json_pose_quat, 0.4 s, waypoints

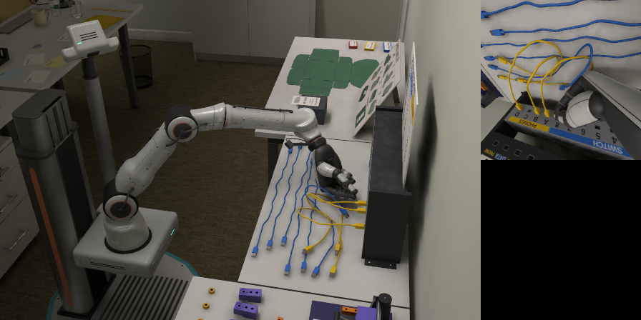R 831 83 86, 77 -64 -1, -1 1 -100, 0, tips 21 57 176, 24 74 178, 9 62 100, -14 57 89, -30 56 81. Base. Camera 867 -1349 1144, -22 80 -55, 97 25 -3
{"arm": {"position": [0.831, 0.083, 0.086], "rotation": [0.301, -0.303, 0.642, -0.637], "gripper": 0.000, "thumb": [0.021, 0.057, 0.176], "index": [0.024, 0.074, 0.178], "middle": [0.009, 0.062, 0.100], "ring": [-0.014, 0.057, 0.089], "little": [-0.030, 0.056, 0.081]}, "base": [0.000, 0.000, 0.000]}

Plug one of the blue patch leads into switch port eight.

{"arm": {"position": [0.795, 0.105, 0.136], "rotation": [0.302, -0.304, 0.647, -0.631], "gripper": 0.014, "thumb": [0.021, 0.037, 0.176], "index": [0.021, 0.095, 0.179], "middle": [0.009, 0.062, 0.104], "ring": [-0.014, 0.058, 0.090], "little": [-0.031, 0.056, 0.082]}}
